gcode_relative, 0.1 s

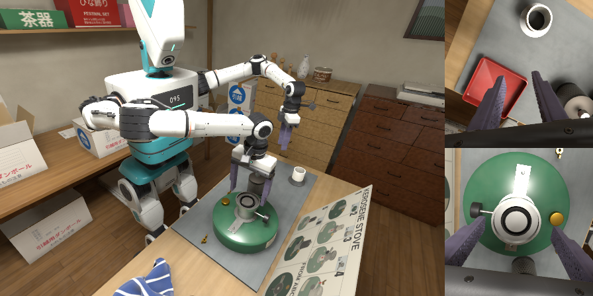R 525 -31 170, -1 1 -100, -100 -6 1, 105. L 486 330 183, 0 0 -100, 64 -76 0, 42. Base. Camera 755 -507 682, -50 68 -54, 79 61 5

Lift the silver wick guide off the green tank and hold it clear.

T1 G91 G1 X0.4 Y-0.2 Z-0.8
